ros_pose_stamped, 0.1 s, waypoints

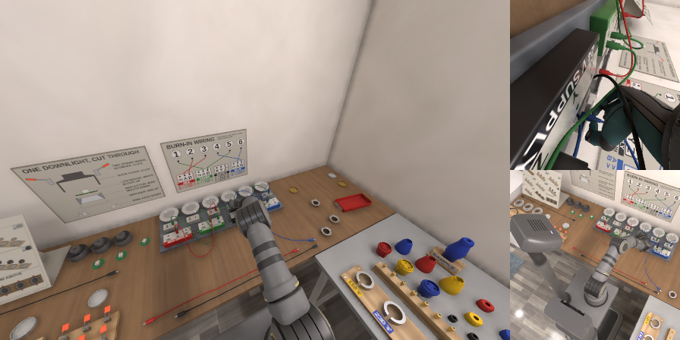R 698 -61 55, 81 -23 -54, 34 94 10, 4, tips 10 27 90, 15 49 92, 6 38 53. Base. Camera 21 122 756, 75 -34 -57, -42 -91 0
pose: {position: {x: 0.6984, y: -0.0609, z: 0.0554}, orientation: {x: 0.175, y: 0.861, z: -0.039, w: 0.476}}
gripper: {position: 0.0038}
thumb: {thumb_x: 0.0103, thumb_y: 0.0270, thumb_z: 0.0896}
index: {index_x: 0.0154, index_y: 0.0489, index_z: 0.0918}
middle: {middle_x: 0.0056, middle_y: 0.0378, middle_z: 0.0529}
base: {forward: 0.0000, left: 0.0000, turn_left: 0.000}

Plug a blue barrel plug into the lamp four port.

pose: {position: {x: 0.6763, y: -0.0558, z: 0.0974}, orientation: {x: 0.175, y: 0.861, z: -0.036, w: 0.476}}
gripper: {position: 0.0118}
thumb: {thumb_x: 0.0113, thumb_y: 0.0215, thumb_z: 0.0906}
index: {index_x: 0.0144, index_y: 0.0553, index_z: 0.0918}
middle: {middle_x: 0.0056, middle_y: 0.0373, middle_z: 0.0559}
base: {forward: 0.0002, left: -0.0007, turn_left: 0.000}
